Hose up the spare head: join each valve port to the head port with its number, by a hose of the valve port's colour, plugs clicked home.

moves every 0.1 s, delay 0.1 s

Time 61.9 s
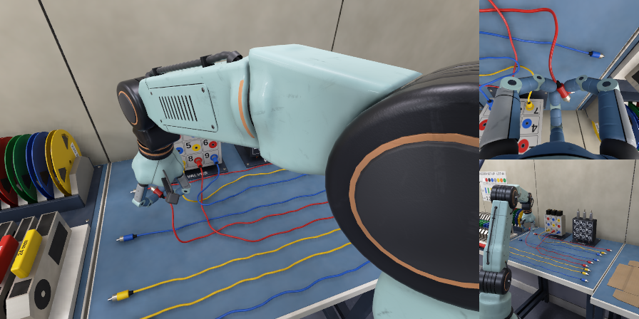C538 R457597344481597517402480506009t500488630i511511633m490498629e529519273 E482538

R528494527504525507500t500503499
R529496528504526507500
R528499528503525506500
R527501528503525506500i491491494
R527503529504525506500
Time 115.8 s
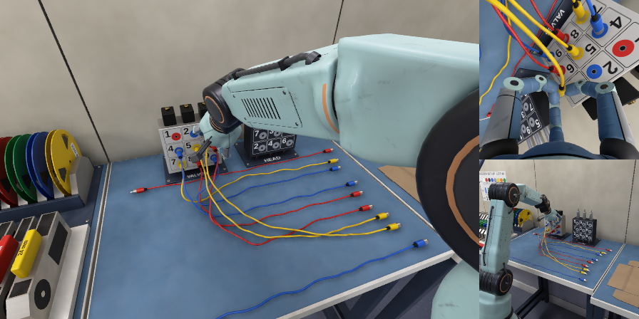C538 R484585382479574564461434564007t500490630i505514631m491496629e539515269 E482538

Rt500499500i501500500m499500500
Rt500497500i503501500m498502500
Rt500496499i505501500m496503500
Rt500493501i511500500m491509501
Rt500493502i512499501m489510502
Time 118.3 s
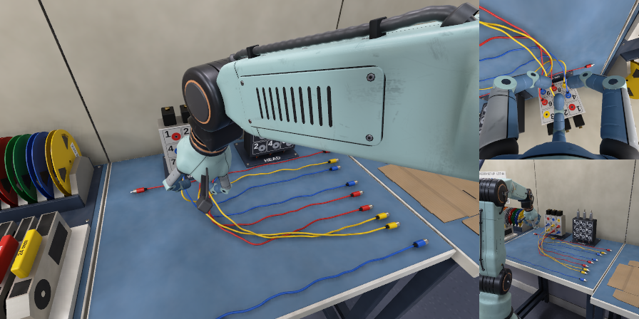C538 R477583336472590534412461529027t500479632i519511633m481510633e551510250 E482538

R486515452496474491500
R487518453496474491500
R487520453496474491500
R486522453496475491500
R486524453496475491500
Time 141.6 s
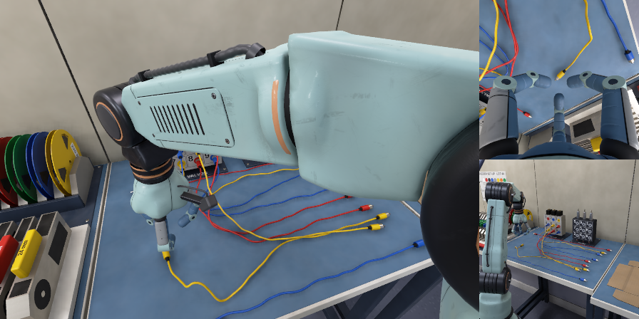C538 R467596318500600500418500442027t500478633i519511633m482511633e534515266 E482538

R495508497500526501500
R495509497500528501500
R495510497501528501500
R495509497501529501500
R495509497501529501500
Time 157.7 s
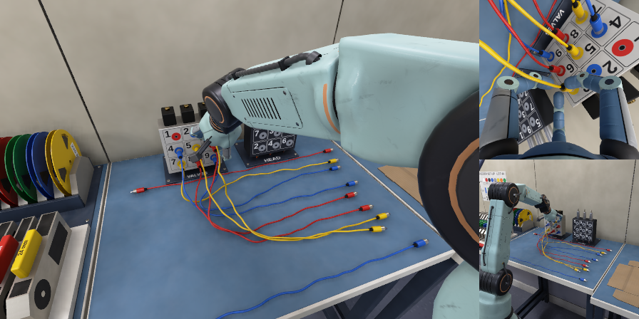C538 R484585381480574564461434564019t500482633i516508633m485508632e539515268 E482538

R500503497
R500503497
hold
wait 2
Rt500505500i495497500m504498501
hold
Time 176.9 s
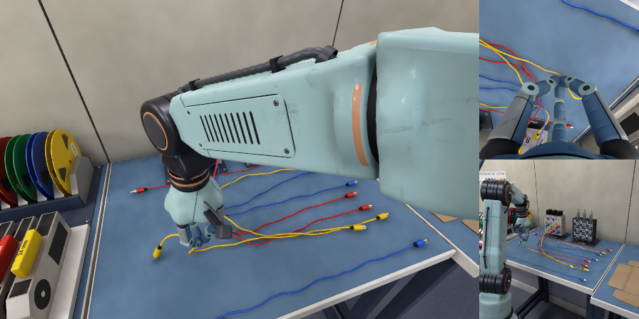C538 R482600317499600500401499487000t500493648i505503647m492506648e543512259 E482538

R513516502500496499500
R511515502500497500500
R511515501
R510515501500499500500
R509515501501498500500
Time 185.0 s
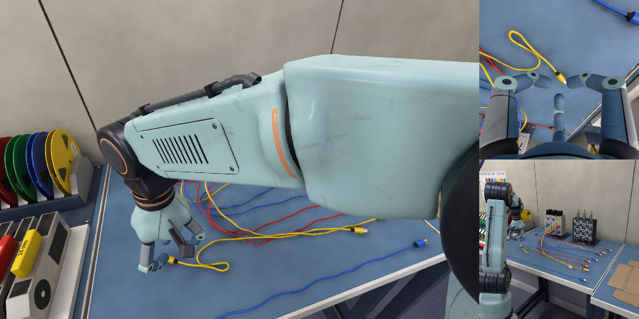C538 R467606313498600501401498487027t500479633i518511633m482511632e535514265 E482538

R500522501500505502500
R500516501500504502500
R500508500
hold
hold
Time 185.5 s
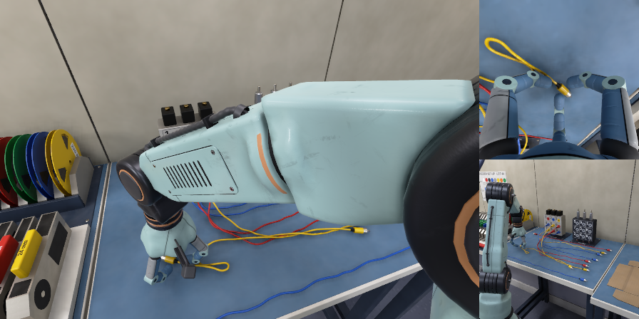C538 R467616314495600501400495496027t500479633i518511633m482511632e533515266 E482538

hold
hold
R496503506
R491506511
R492508511
R495509506500499500500
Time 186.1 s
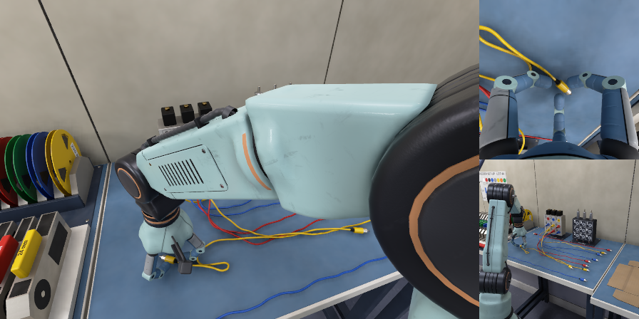C538 R464618316495600501400495495027t500479633i518511633m482511632e531517268 E482538

R498508502
R499508501
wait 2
Rt500499501
hold
Rt500503501i496497500m504497500
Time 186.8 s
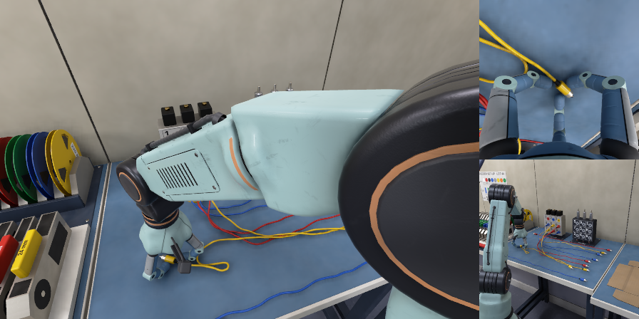C538 R463621318495600501400495495026t500479632i518511633m482511632e528518271 E482538

R500502500
Rt500504501i496497500m504497500
Rt500503501i496497500m504498500
Rt500503501i500499500m504498500
Rt500503498i494496496m506497496
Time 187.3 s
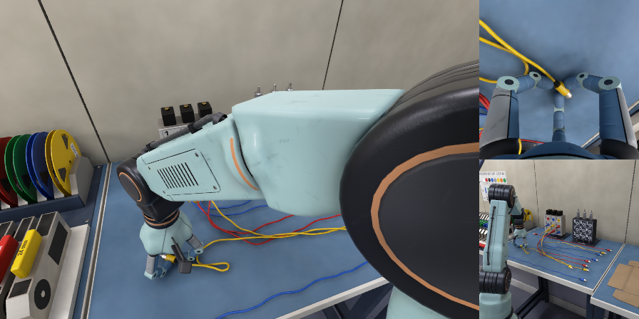C538 R464621318495600501400495495018t500482632i515508633m486508633e528518270 E482538

Rt500512492i482490486m517491486
Rt500519486i473485475m525486475
Rt500520485i472485472m526487474
Rt500517487i472484473m524491477
Rt500516489i475481474m524494480
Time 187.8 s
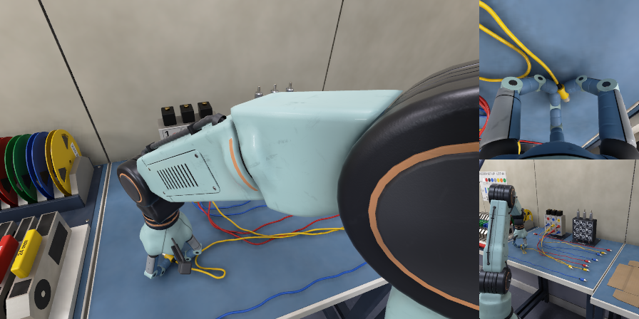C538 R463622318495600501400495495007t500490628i509511630m491497627e528518270 E482538

Rt500514491i478480477m523495483
Rt500511493i483482482m519498487
Rt500510494i485482484m518499488
R500494500t500507496i489484488m514501492
R500482501t500505498i492486491m511503495
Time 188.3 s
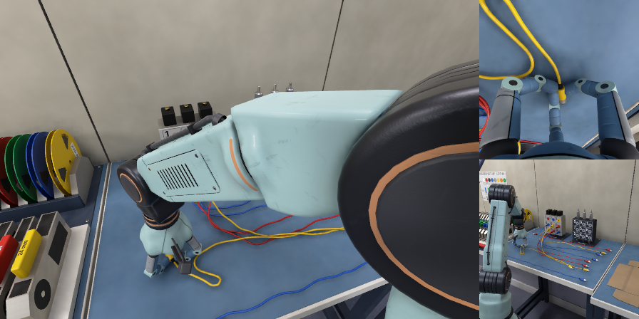C538 R463621318495600501400495495008t500490629i506513631m490496628e528518270 E482538

R502471506501504501500t500503499i494487493m509504497
R507464514503509502500t500502499i495488494m508505498
R510461523504513504500i495490494m507506498
R512461530505516505500t500502498i494492494m506506498
R514461534505518505500t500503499i493491495m507505499
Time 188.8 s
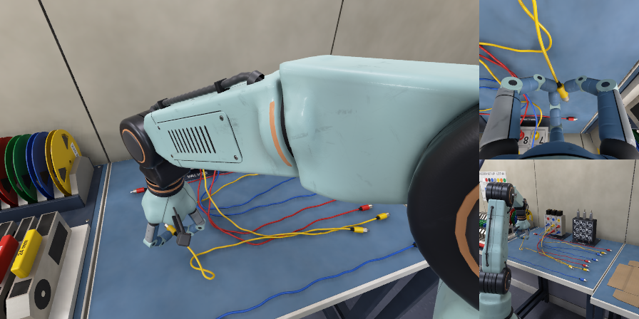C538 R467603326491599507401490510009t500488630i510511633m490498629e534515267 E482538

R515462536506519506500m506504499
R516465538507521507500
R517470541507522507500m507503498
R517479544507523507500i491490493
R518488546508525507500t500504498m508503497
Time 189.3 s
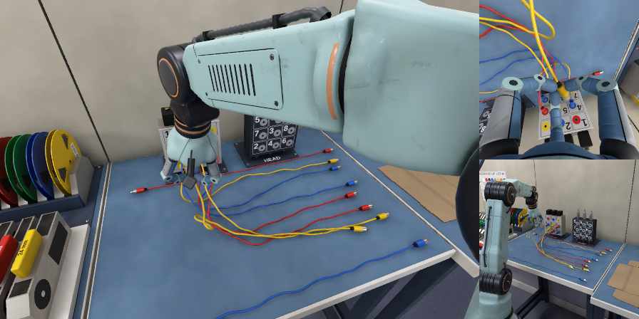C538 R475584347484596523414475544009t500488631i511511634m490498630e539514265 E482538

R519495547508526508500
R517501547508524508500
R512507543507519506500
R504512536505512503500
R498514527503507501500
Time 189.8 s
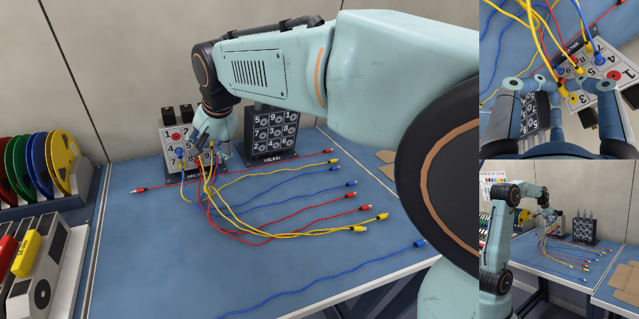C538 R484584373485590541443458571009t500489631i511511634m490498630e537516271 E482538

R495512518
R497508511
R499505505
R499502502
hold
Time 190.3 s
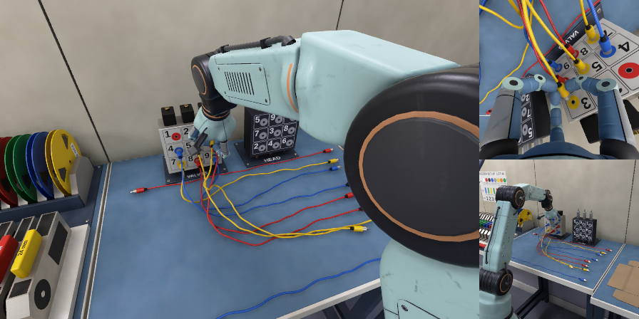C538 R483589380487589543446457572009t500489631i511511634m490498630e533520278 E482538

hold
hold
R500500500
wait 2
R498499505500502502500
R497498510501503503500
R497499510
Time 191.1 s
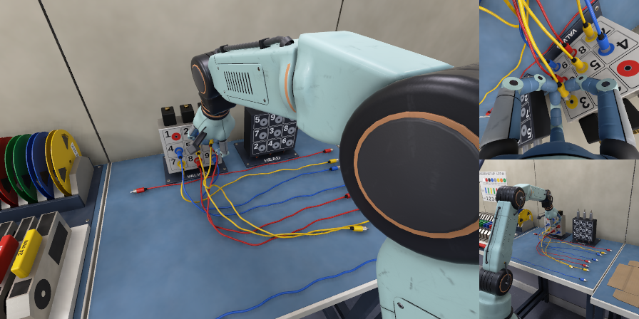C538 R482588382486589544448455573009t500489631i511511634m490498630e533520279 E482538

R498500507
R500498504502499499500
R501496503505497499500
R501496502507495499500
R502495501507494498500
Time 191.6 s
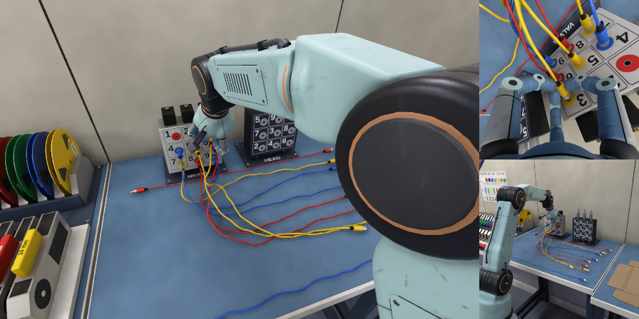C538 R482588384485586548446452570009t500487631i512509634m491497630e533521279 E482538

R503495501508493497500
R503495502509493497500
R502495502509492498500
R502495501509492498500
R502495502510492497500
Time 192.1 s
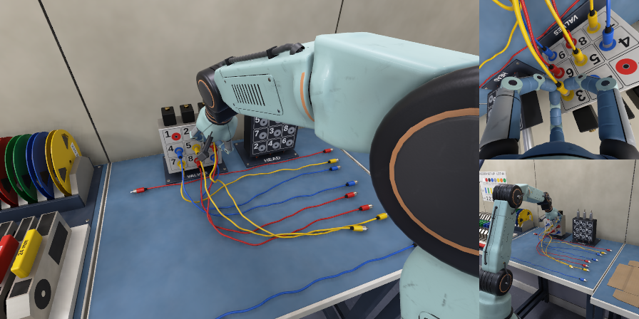C538 R483586384482579558436446554009t500487631i513509635m491498630e536518274 E482538

R502495502510492497500
R501497501506495498500
hold
hold
R500500503
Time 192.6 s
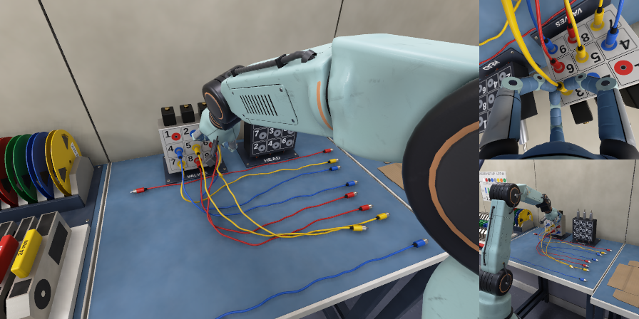C538 R484584384479573565429443542009t500488631i513509635m490498630e538516270 E482538

R501499503t500509494i482488485m514500491
R501500503t500516488i474483474m522495481
R502500503t500520484i469481466m526492474
R502500503501500500500
Rt500519486
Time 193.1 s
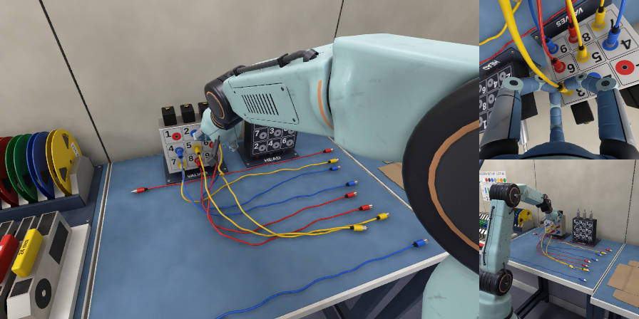C538 R485584385479573565429443542007t500490630i513509634m492497629e538516271 E482538

R501499504m525493475
Ri469480466
hold
hold
R501499503499501500500
R500499504497501500500
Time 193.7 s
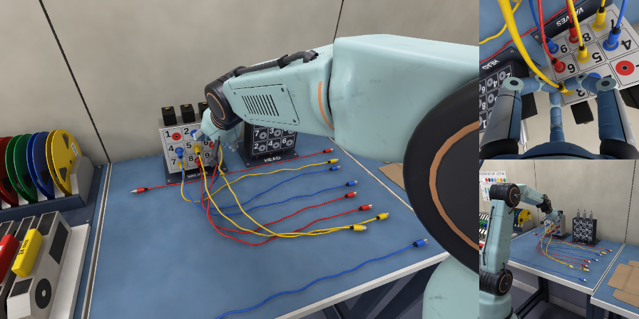C538 R484584385479573565429443541007t500490630i513510634m492497630e538516271 E482538

R499500507
R498500512
R497500515
R496499516
R497500515
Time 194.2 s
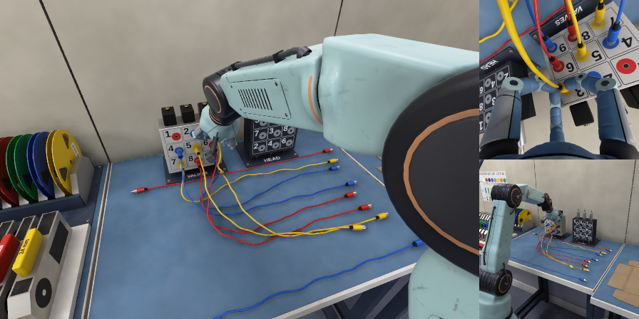C538 R483585387480575563429445543007t500489629i513509634m492497629e537517274 E482538

R497500516
hold
hold
R498501515
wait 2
R500501509
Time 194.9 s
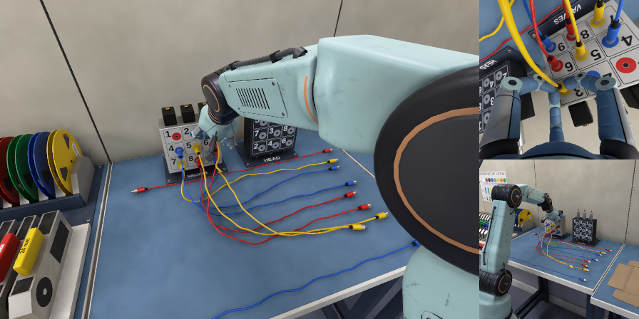C538 R483584388480575563429444543008t500488629i514507634m493496629e536518275 E482538

R502501504
R502501503
R502500503500500500500
hold
R502500504
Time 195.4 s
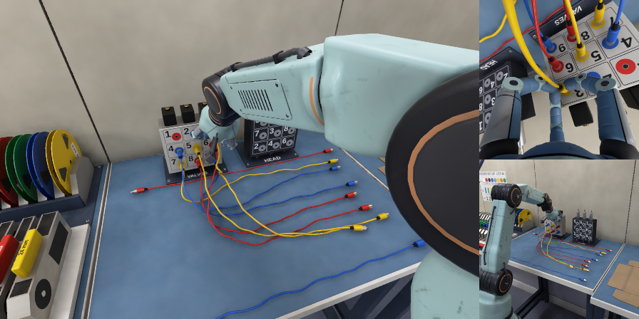C538 R483584386480575563429444543007t500490629i512509634m493497629e537517273 E482538

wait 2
Rt500510494i482488486m514495489
Rt500499500i499499500m501500500
Rt500498500i501501500m499501500
Rt500496500i503502500m497502500
R501501502t500492501i505503499m490508501
Ri504502497m488511502
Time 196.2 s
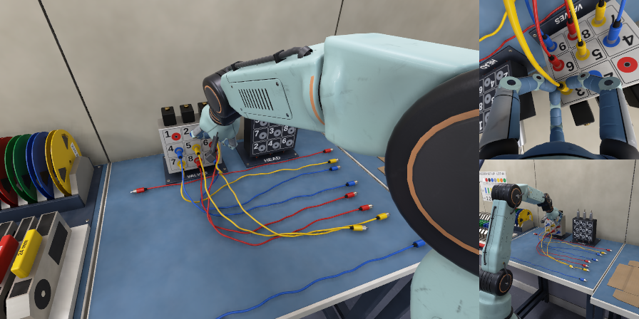C538 R484584387480574564429444543013t500486630i516511635m491497629e537517272 E482538

Rt500495502m486512504
Rt500498501i501499498m486513505
Rt500499501i499499500m491512504
Rm494511503
Ri499499500m497511503
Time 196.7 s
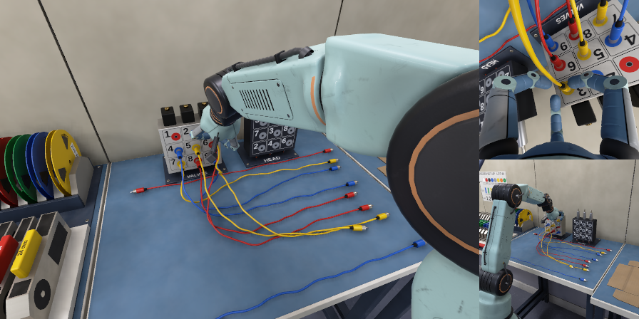C538 R484584387480574564430444543029t500479632i519512633m477506631e537517272 E482538

hold
R498499501i499498500m500511504
R498497499499499499500m501511504
R500493493498499499500m502512504
R502487485496499498500m503512503
R502485474494496496500i498498498m506512501
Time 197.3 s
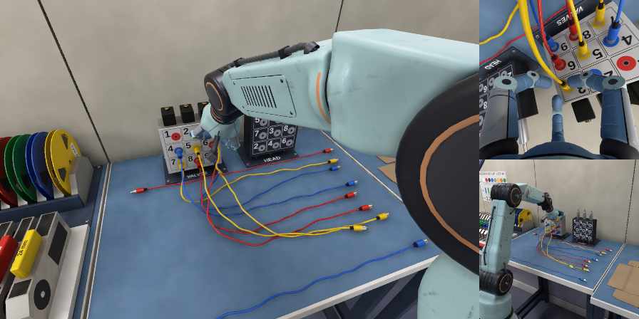C538 R485582384480576562429445544030t500479632i519511633m477513634e538516271 E482538

R499489464493491494500i500500499m504500499
R495495456493486493500m503493498
R490500451493482493500m501491498
R488503448494480492500
R487504447494479492500
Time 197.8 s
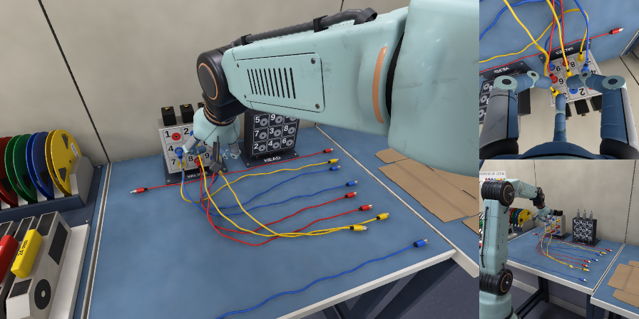C538 R482579362477585548415459532027t500479632i519510632m481513633e543512261 E482538

R487506448494479492500
R487508448494479492500
R487510448494479492500
R486512448494479492500
R487514449494479492500
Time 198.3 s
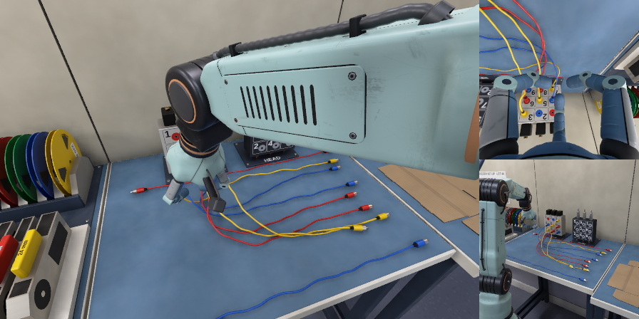C538 R475583333476592530403475499027t500479632i519510632m481511633e549510253 E482538

R487517450494480492500
R487520451494481492500
R487522452494481492500
R487523452494480493500
R487524453494481493500
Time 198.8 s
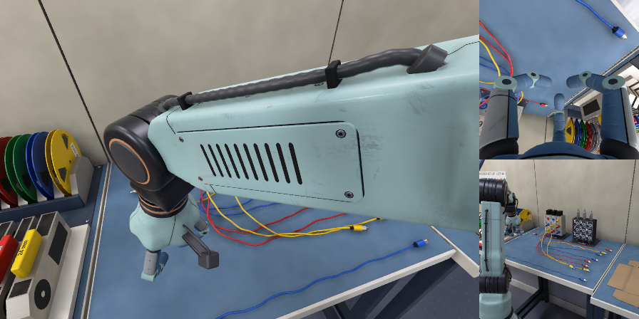C538 R468594305482598513407488465027t500479632i519510632m481511633e551510253 E482538

R488525453495481493500
R488525454495481493500
R489526458495483493500
R491527467496487495500
R494527477497491497500
